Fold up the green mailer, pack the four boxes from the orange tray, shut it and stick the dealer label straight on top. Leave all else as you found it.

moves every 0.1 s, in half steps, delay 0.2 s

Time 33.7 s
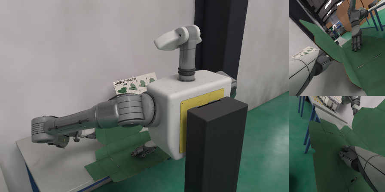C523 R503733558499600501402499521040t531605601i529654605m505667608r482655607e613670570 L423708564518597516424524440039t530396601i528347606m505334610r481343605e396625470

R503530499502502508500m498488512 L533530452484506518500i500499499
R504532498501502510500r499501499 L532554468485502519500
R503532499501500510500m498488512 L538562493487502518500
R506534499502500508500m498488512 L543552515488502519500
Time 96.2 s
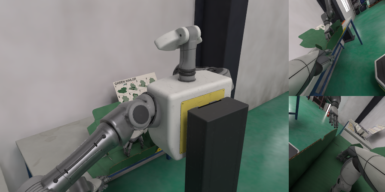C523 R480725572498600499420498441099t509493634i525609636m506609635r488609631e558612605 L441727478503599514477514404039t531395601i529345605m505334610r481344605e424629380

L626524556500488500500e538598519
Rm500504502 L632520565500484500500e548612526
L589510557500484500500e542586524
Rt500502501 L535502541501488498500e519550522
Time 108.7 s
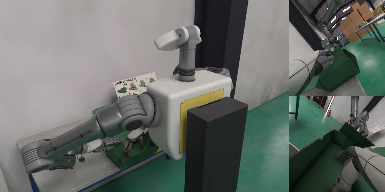C523 R480725572498600500420498441098t509494634i525608635m507608634r488609631e558612605 L441709538537588528429547447038t531395601i529345605m505336613r481345608e398635439

L437450453487500518500m500496495
L433472448490500512500m500497496r500499499
L428488445493500507500
L427496447495500504500
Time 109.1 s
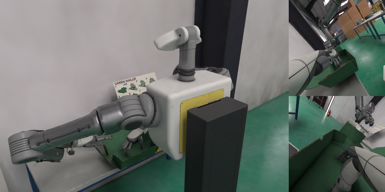C523 R480725572498600500420498441098t509494634i525608635m507608634r488609631e558612605 L429697530529593523426536444038t531395601i528345605m505336613r481344606e393619432

L451500464496502502500
L484500485
hold
hold
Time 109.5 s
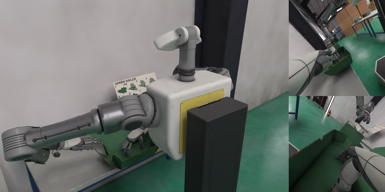C523 R480725572498600500420498441098t509494634i525608635m507608634r488609631e558612605 L415696519525595519424532443039t531395601i528345605m505335610r481343605e394613426

Lt500501501
Lt497510510i500505506m500502503
Lt491540529i499516516m501515513r502506507
Lt484577535i497532525m501533521r504517515
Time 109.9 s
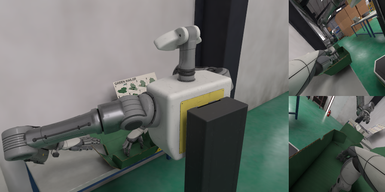C523 R480725572498600500420498441098t509494634i525608635m507608634r488609631e558612605 L415696519525595519424531443039t531395601i528345605m505334610r481343605e393613426

L502498501t482599523i497533523m501541521r506528519
Li498523513m501535511r506531517
Li499514506m501521504r504525511
Lt497519496m500511501r502515506
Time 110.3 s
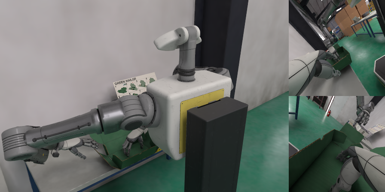C523 R480725572498600500420498441098t509494634i525608635m507608634r488609631e558612605 L415696519525595519424531443077t516463637i526374629m506365631r485360620e393612426

Lr500508503
L503498502t500503499i500504501m500503500r500505501
L505488510498500503500m500503500r500504500
L509476523496500507500t500497500i500504501m500502500r500502500
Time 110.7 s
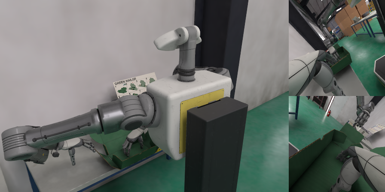C523 R480725572498600500420498441098t509494634i525608635m507608634r488609631e558612605 L415696519525595519424531443104t509508634i525387634m506387635r489385631e393612426

L512470529495498508500t500497500m500504500r500504500
L513472532496500507500t500494501i500505501m500502500r500506500
L513474532494500506500t500499500i500501500r500502500
L516476534494500506500t501496500i500504500m500504500r500503500
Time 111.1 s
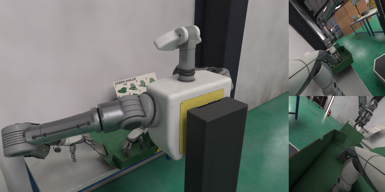C523 R480725572498600500420498441098t509494634i525608635m507608634r488609631e558612605 L416692523522596517423527442099t509506634i525391635m506390635r489389631e392610429

L518480535495500508500i500503500m500506501r500504500
L518486535496500507500t501496500i500504500m500506500r500506500
L518490535494500506500t501496500i500504500m500505500r500505500
L520496536491500504500t501495500m500505500r500505500
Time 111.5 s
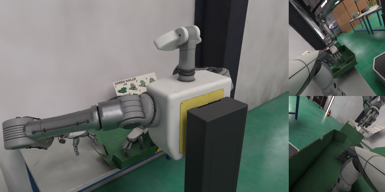C523 R480725572498600500420498441098t509494634i525608635m507608634r488609631e558612605 L419688529517598513422521441090t510502634i525396636m506395635r489395631e391607435

L521496542489502502500i500504500m500505500
L524498544487502501500t501496500i500504500m500505500r500504500
L526500545487502501500t501496500m500504500r500504500
L527500548487500501500t501496500i500504500m500504500r500505500
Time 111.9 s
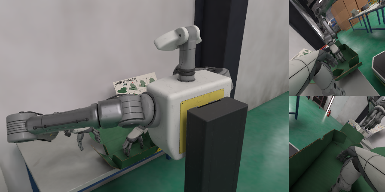C523 R480725572498600500420498441098t509494634i525608635m507608634r488609631e558612605 L422687537514599507421515441080t511496634i525400636m506401635r489401631e390606444

L527500548487500501500t501496500i500504500m500504500r500504500
L527500548487500501500t501496500m500505500r500504500
L526502545486502500500t501496500i500504500r500504500
L523502543486502500500t501495500i500504500m500504500r500504500
